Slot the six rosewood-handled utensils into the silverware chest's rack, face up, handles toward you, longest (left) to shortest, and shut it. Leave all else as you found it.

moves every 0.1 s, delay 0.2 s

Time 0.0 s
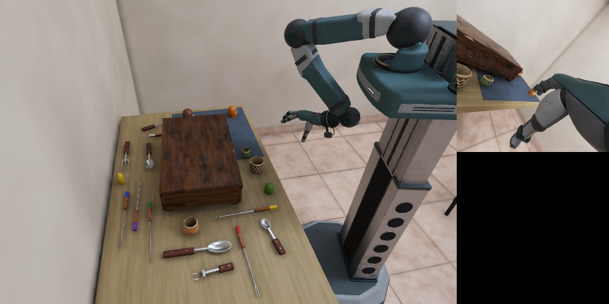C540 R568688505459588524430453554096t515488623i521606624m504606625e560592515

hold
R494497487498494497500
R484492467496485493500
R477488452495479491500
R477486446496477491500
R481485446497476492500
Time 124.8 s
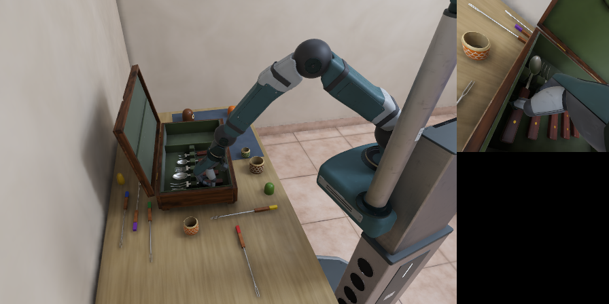C540 R481707441525597498404525513000t562532616i520540616m505540564e553581433

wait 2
R500488502
R500475504
R500465506500501500500
R501464506
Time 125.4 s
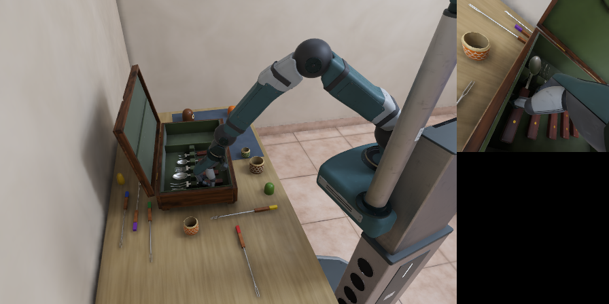C540 R481705441525597498404525513000t562534616i520543618m505540564e554580433

R500476504
Rt501499500
hold
hold
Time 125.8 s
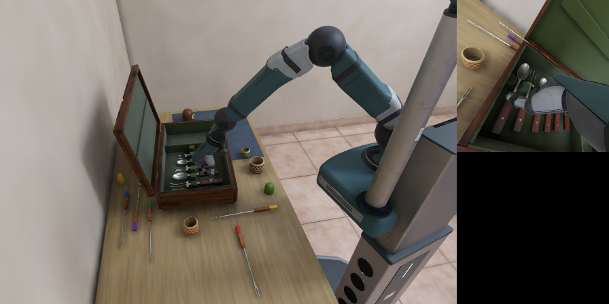C540 R481692444525597498404525514000t562534616i520543618m505540564e560573433

R492486506493518503500t486495505i501519506m500496515
R483472512487535506500t455488509i501526508m499515552
R479466515484541508500t456489507i501524506m499527556
R480467515484541509500t470493502i500514502
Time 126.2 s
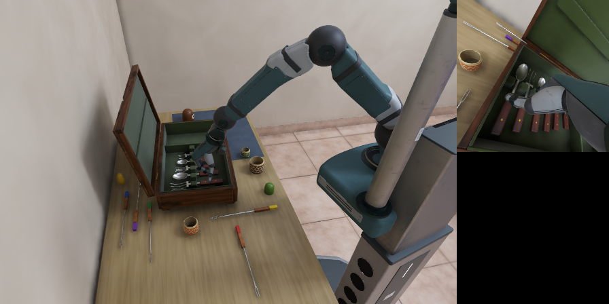C540 R480690444523597492406524523000t561532617i520546619m505539566e560573433

R480468515483541510500t487498500m499524516
R480467514482540510500t495499500m500512506
R481467514481540510500
R480467513480539510500
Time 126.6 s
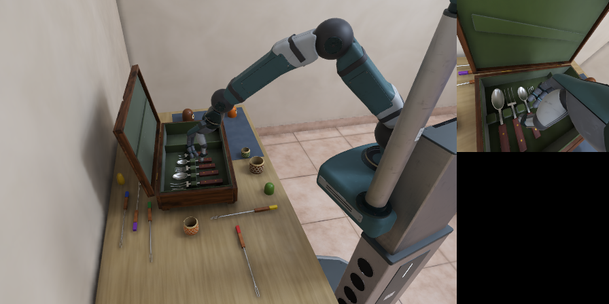C540 R470675449496592462431525568031t518522624i521571625m504566622e564569435

R480468512479539510500
R480468512479538511500
R479467512478537512500
R479467511477537512500
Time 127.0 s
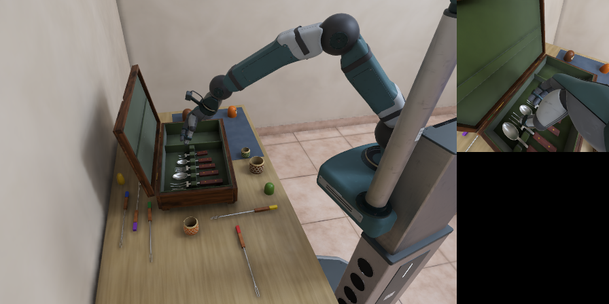C540 R460661454457576451474541587035t515521625i521571625m504572626e567567435

R478467510476536511500
R478467510475536512500
R477467509474535512500
R477467508474534512500
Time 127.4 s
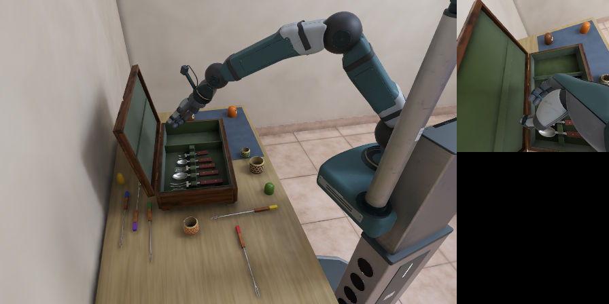C540 R449646459421550464509568573035t515521625i521571625m504572626e568566435

R476469508474532511500
R474472507476528511500
R471481504482520508500
R470491500489512505500
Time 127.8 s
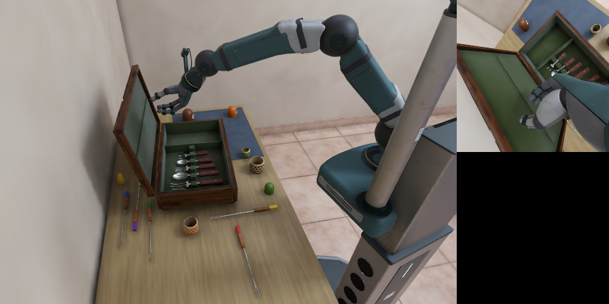C540 R438631464404526494523592533035t515521625i521571625m504572626e566568434

R471499498494505502500
R474503497
R479503498500499501500
R485503498
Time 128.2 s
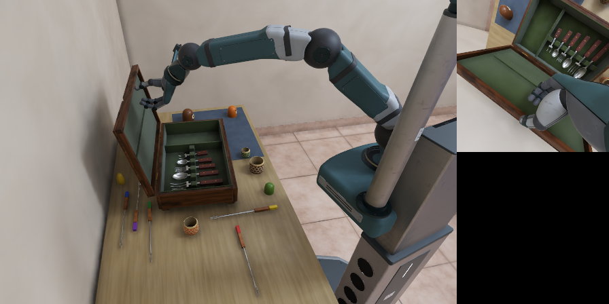C540 R426625465402519510520597510036t515521625i521571625m504572626e557577435

R492501499
hold
hold
R500500500
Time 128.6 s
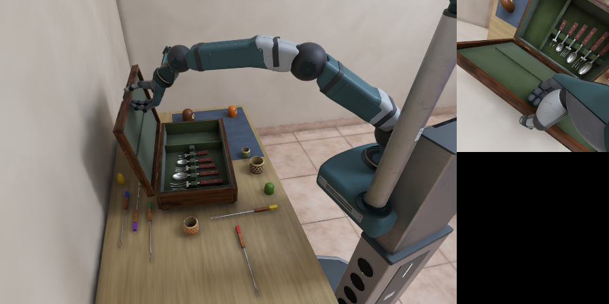C540 R419627464402519509519598510036t515521625i521571625m504572625e551585435

hold
R499500499
R498500499
R498500499m499500500
hold
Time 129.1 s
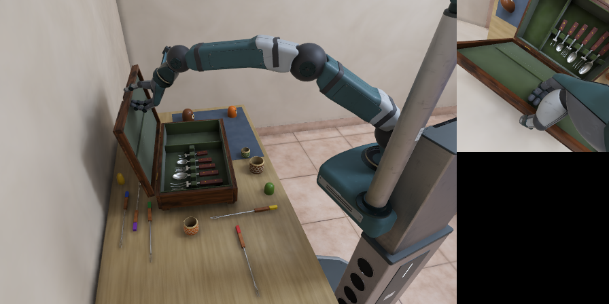C540 R419627464402518509519598510035t515521625i521571625m505572625e551585435

R498500499500500500500
hold
hold
Rt500506499i500496500m500496500
hold
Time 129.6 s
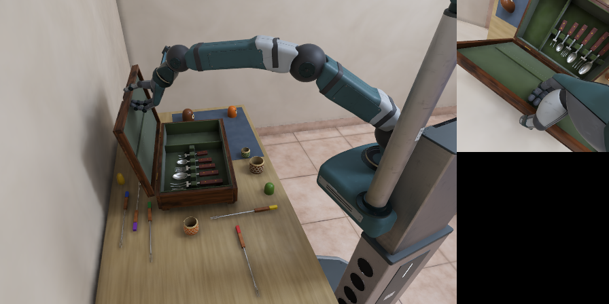C540 R419627465402519509520598510036t515521625i521571625m504572625e550586435

Rt500506500
Ri500497500m500496500
Rt500503500i500497500m500496500
Rt500504500i500497500
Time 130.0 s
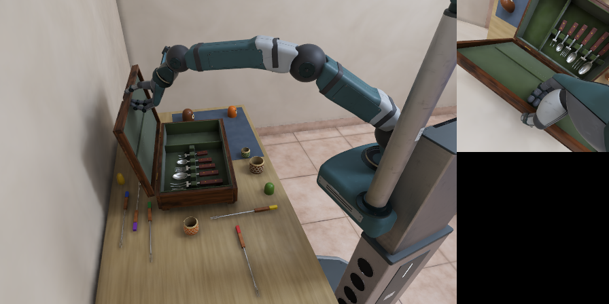C540 R419627464402519509520598510026t515527624i521568625m504569625e550586435

Rt500504500i500497501m500496501
Rt500504500i500497500
Rt500504500i500496500m500496500
Rt500504500i500494500m500495500
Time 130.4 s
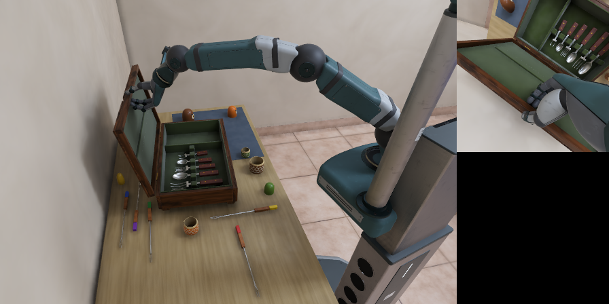C540 R419627464402519509520597510019t515531624i521564626m504566625e550586435

Rt500499500m500495500
Ri500495500m500496500
Ri500500499m500496500
Rm500496500
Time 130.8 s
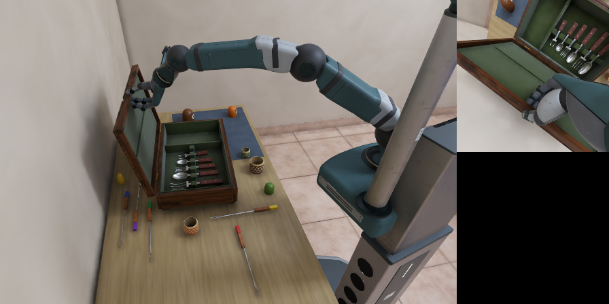C540 R419627464402519509520598510014t515532625i521559626m504561625e550585435

Rm500496501
Rm500496501
Rt500503499m500501500
Rt500508498i500497499m500499499
Rt501513496i500493498m500498498
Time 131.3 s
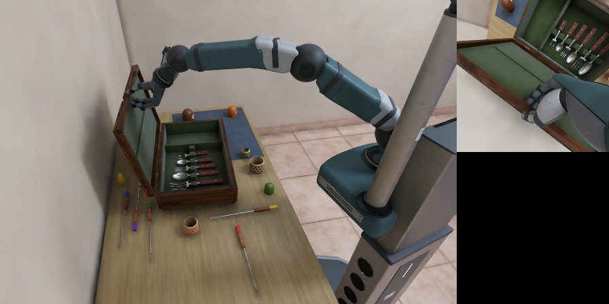C540 R419627464402519509520598510012t515532624i521559625m504558625e550585435

Rt501513496m500496498
R499500500t501511497i500493498
R505499501501500503500
R513498502501500506500
R523498503502501509500t500507498i499496498m500498499
R529499504502501511500
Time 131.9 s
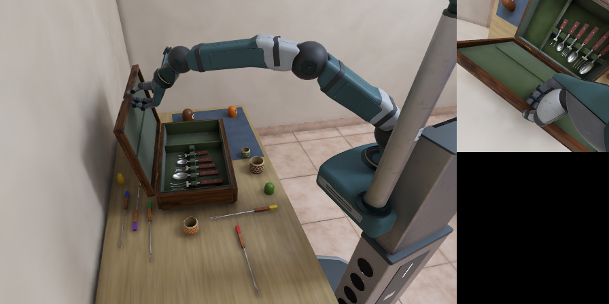C540 R419627464402516509517598511010t515533624i521558625m504558624e552584435

R531500504503501512500
R531501504503502513500i500495499m500498500
R531503504502502512500
R530504504502502511500
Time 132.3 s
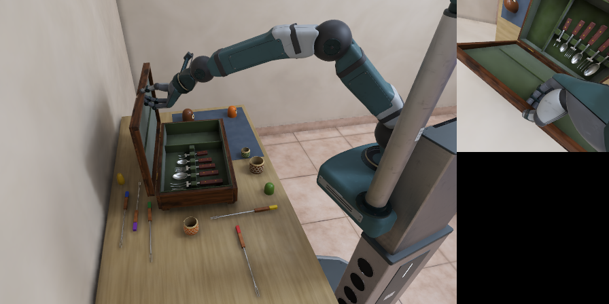C540 R431626466401499511500599514010t516534624i521559624m504558624e563570434

R527505504503501511500
R525506504503501511500
R525506504503502511500t499509497i500492497
R524505504502502510500t499510497
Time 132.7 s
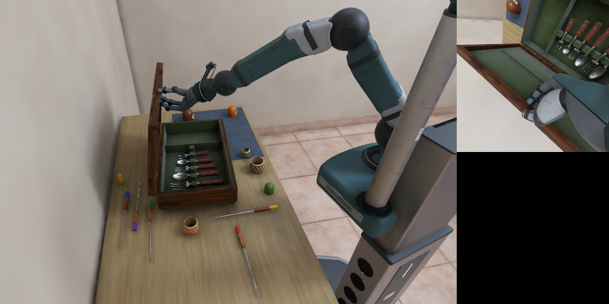C540 R444627467403481513484597518010t516533624i521560625m504557625e571563433

R515502503502501506500t499511497i499491497
R505499501m500498499
Rt498509497i499490496
Ri500489496
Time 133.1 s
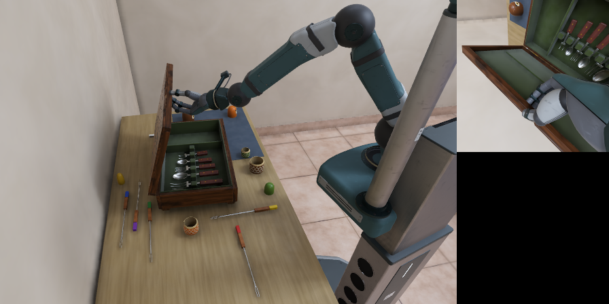C540 R452628468406470514473594521009t517535624i521561625m504557625e574561434

R501499501t497494500i500503500m500503500
Rt496489501i499503500
Rt495487502i499507502m501504500
Rt496486501i498507501m501507502
Rt497486501i498507501m501507503
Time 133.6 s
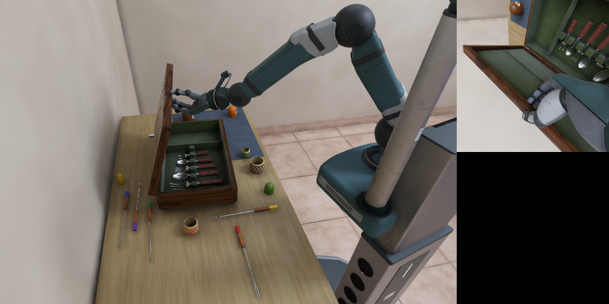C540 R452628468406470514473594522019t514528624i520564625m504560625e574561434

Rt497486500i499507501m501507502
Rt498489500i500507501m501507502
Rt498491500i501508501m500507502
Rt499493500i501508501m499507502
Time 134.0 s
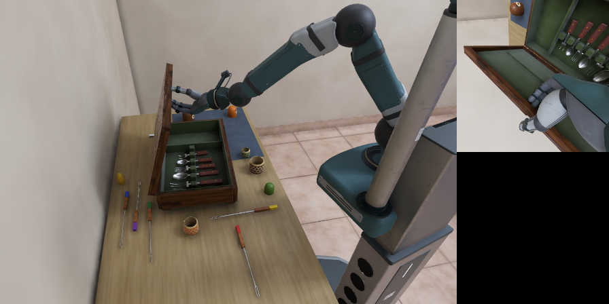C540 R452628468406470514473594522043t510512626i518573627m505567627e574561434

Rt499493499i500508500m498507501
Rt499492499i500508500m497507501
Rt499493499i500508499m498508501
Rt499494499i500508499m499508501
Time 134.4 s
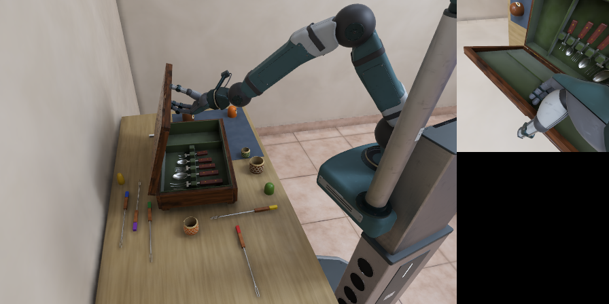C540 R452628468406470514473594522061t508503625i519582628m504575629e574561434

R501499500499500499500t499493498i500516497m501515500
R511495498497500491500m503515500
R523491496495500481500i500510498m505514499
R532495500493501475500t500497500i501506499m502512498
